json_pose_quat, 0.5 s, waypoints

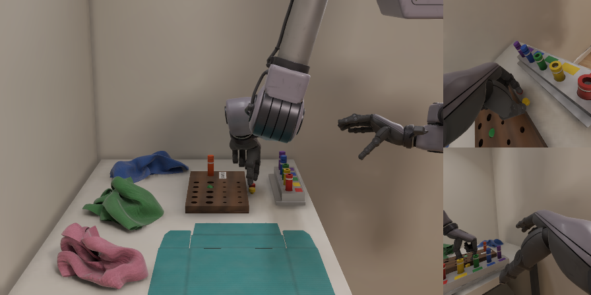R 489 61 131, -6 89 -44, 70 35 62, 96, tips 15 -12 123, 26 105 124, 5 106 125, -16 106 122, -40 102 103. L 410 341 45, 0 0 -100, -98 19 0, 12, tips 15 -27 124, 22 -65 125, 5 -43 74, -11 -40 66, -27 -37 59. Base. Camera -1129 424 533, 97 0 -25, 0 -100 0
{"right": {"position": [0.489, 0.061, 0.131], "rotation": [0.223, -0.307, -0.792, -0.478], "gripper": 0.096, "thumb": [0.015, -0.012, 0.123], "index": [0.026, 0.105, 0.124], "middle": [0.005, 0.106, 0.125], "ring": [-0.016, 0.106, 0.122], "little": [-0.040, 0.102, 0.103]}, "left": {"position": [0.410, 0.341, 0.045], "rotation": [0.002, 0.635, -0.773, 0.000], "gripper": 0.012, "thumb": [0.015, -0.027, 0.124], "index": [0.022, -0.065, 0.125], "middle": [0.005, -0.043, 0.074], "ring": [-0.011, -0.040, 0.066], "little": [-0.027, -0.037, 0.059]}, "base": [0.000, 0.000, 0.000]}

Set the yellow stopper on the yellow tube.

{"right": {"position": [0.489, 0.060, 0.131]}, "left": {"position": [0.410, 0.340, 0.027], "rotation": [0.002, 0.634, -0.773, 0.000], "thumb": [0.015, -0.029, 0.124], "index": [0.022, -0.064, 0.125]}}
